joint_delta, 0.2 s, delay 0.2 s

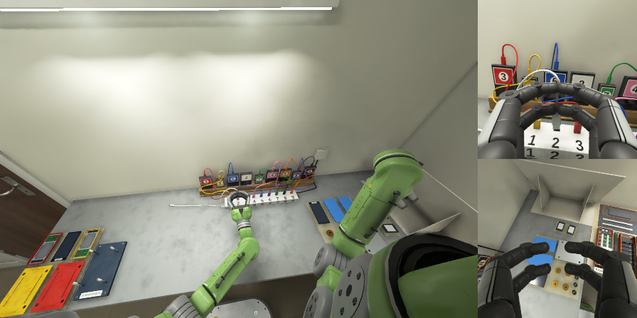R joints 45 -2 48 103 103 143 -130, 356 -590 324, 16 -62 -77, -97 -26 1, 20, tips 18 -18 130, 18 18 130, -18 18 130, -18 -18 130. L joints -50 3 8 66 59 63 5, 569 -76 125, 100 3 6, 3 -100 6, 0, tips 18 6 131, 18 -6 131, -18 -8 130, -18 7 130. Torso joints 803. Base. Camera 113 -15 804, 71 -11 -69, -15 -99 0

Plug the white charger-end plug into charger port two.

R501499501501500501499501i500500500m500500500r500500500 L537566455413415450597501t500476478i500534466m500533468r500467468 B500500500
